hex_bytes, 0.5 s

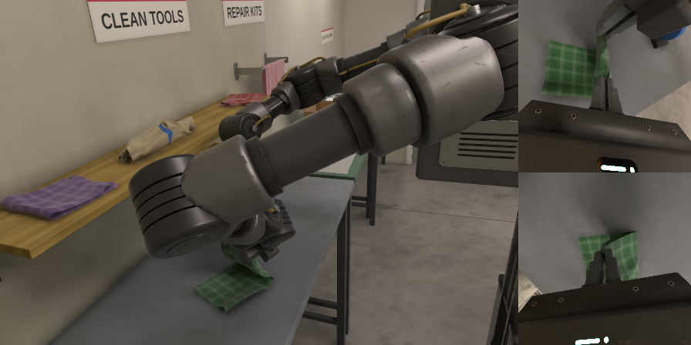R -125 528 849, -27 96 -8, 66 25 71, 6. L -55 523 774, -25 72 64, 81 -20 55, 2. Base. Camera 637, -3 38 92, 100 8 0

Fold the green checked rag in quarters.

7E16BE92882B894800EF177D64381674583082FFFF800800800
